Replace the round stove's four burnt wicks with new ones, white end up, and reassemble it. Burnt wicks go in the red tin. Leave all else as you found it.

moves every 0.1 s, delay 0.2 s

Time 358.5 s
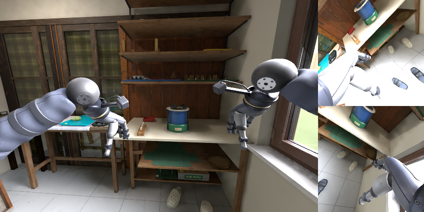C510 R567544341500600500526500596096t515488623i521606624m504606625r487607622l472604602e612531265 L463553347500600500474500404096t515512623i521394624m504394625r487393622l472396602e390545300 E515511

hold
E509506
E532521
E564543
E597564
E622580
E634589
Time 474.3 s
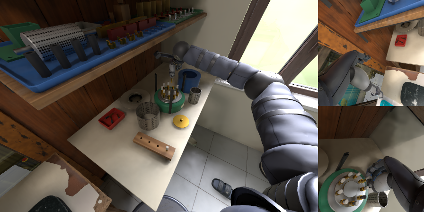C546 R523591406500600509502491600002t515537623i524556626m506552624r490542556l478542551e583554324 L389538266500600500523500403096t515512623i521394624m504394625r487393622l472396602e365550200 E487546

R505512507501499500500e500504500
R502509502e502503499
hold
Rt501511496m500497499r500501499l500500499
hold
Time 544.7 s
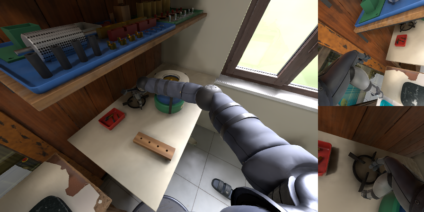C546 R467632390500600500452500588070t515504624i524589625m507589626r490540566l479539560e546569327 L389538266500600500523500403096t515512623i521394624m504394625r487393622l472396602e365550199 E487546

R500500500
hold
Rt500498500i498503500m499493498
Rt500493500i496506500m498473488
Rt501491500i495512499m499461470
Rt500488499i494511499m500465457
Rt501492499i495507499m502481467
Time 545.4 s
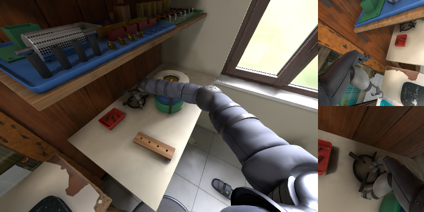C546 R467632390500600500452500588069t515502624i522592626m505579622r490540566l479539560e546569327 L389538266500600500523500403096t515512623i521394624m504394625r487393622l472396602e365550199 E487546

Rt500493499i497503499m501494483
Ri499502499m500498493
Rm500500495
hold
hold
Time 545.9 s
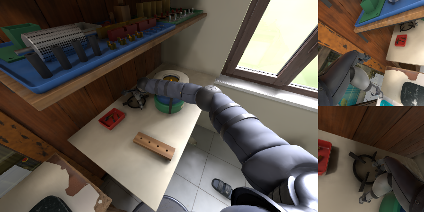C546 R467632390500600500452500588071t515488623i516604624m506543578r490540566l479539560e546569327 L389538266500600500523500403096t515512623i521394624m504394625r487393622l472396602e365550199 E487546

R501504500t500507502i500491502m500500499
R501508500t500513503i500485503m500500498r500500499l500500499
R501510500t500506502i500492502m500500499r500499500l500501500
R500509500t500511502i500490502m500500498r500500498l500500498
R500509500t500498499i500505499m500500501r500500501l500500501
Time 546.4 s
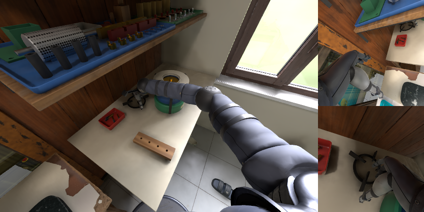C546 R467634390500600500452500588058t515496625i516594626m506544574r490540566l479539559e546571327 L389538266500600500523500403096t515512623i521394624m504394625r487393622l472396602e365550199 E487546

R501509500500499500500t500499499i500500499
R501509500t500504498i500494498l500500501
R501509500t500509499
Rt500510500i500489500
Rt500503500i500498500
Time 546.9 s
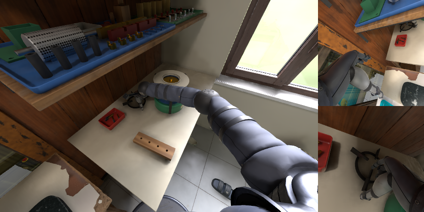C546 R467639390500600500452500587054t515499625i516591626m506543574r490540566l479539560e545573326 L389538266500600500523500403096t515512623i521394624m504394625r487393622l472396602e365550199 E487546

Rt500507500i500491500m500500499r500500499l500500499
Rt501515500i501483499m500500497r500500497l500500497
Rt501521499i502477498l501500497
Rm500500497r500500497
Rt500523499i501478498m500500497r500500497l501501497
Rm500500497
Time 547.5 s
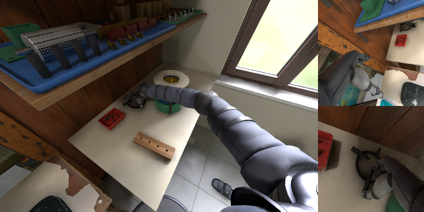C546 R467640390500600500452500587046t515504624i515586625m506544572r490540564l479539557e545573326 L389538266500600500523500403096t515512623i521394624m504394625r487393622l472396602e365550199 E487546

R500499500t501523499m500500497r500500497l500500498
R500492500m500500497r500500497l500500498e502492502
R501483498
R502472489500501500500m500500497r500501497l500501498
R503465479
